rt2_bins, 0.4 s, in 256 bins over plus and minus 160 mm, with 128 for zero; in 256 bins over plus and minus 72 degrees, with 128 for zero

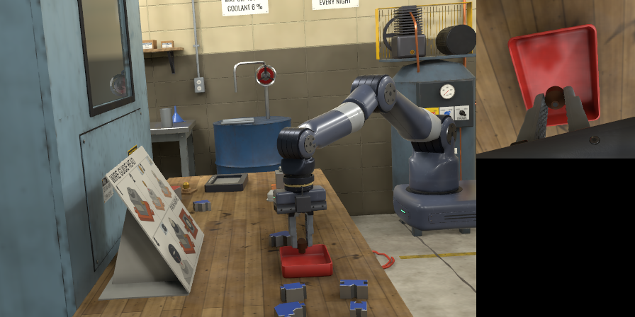R 509 489 64, 0 0 -100, -99 -12 0, 24. Base. Camera 616 1796 476, 2 -99 -16, -100 -1 -7

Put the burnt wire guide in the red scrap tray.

0 128 128 105 128 128 128 255 128 128 128
